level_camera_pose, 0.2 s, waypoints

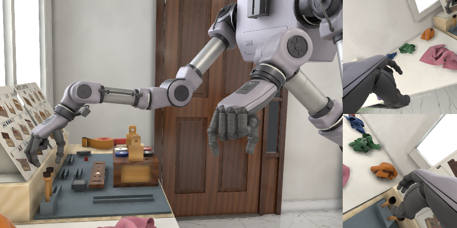R -363 269 1015, 1 100 0, -78 1 -63, 46, tips 15 16 125, 23 77 125, 5 77 125, -11 40 66, -27 38 59. L 125 144 667, 0 100 0, 91 0 41, 38, tips 15 -10 124, 24 -82 125, 5 -44 74, -11 -40 66, -27 -38 59. Base. Camera 438, 0 12 99, 100 -2 0
R409567504501600500422501437046t500500500i500500500m500500500r500500500l500500500 L531536417500600500591500541038t500500500i500500500m500500500r500500500l500500500 B500500500

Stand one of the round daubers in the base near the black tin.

R409567503500600500423500436046 Lt499500500r500500499
